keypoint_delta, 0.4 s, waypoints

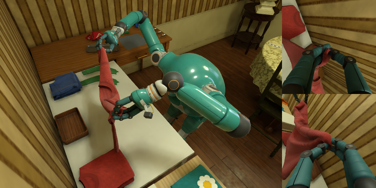R -207 501 827, -35 5 -93, -65 -73 21, 0, tips 0 -6 145, 12 5 147, -12 5 147. L -95 524 424, -85 50 -17, -48 -86 -15, 0, tips 0 3 145, 12 -4 147, -12 -5 148. Base. Camera 958, 0 71 71, 100 1 0

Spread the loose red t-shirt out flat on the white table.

R492498506468518516475512514t500530480i500477486m500475485 L504499529504500481503500482t500471480i500526485m500527484 B500500500
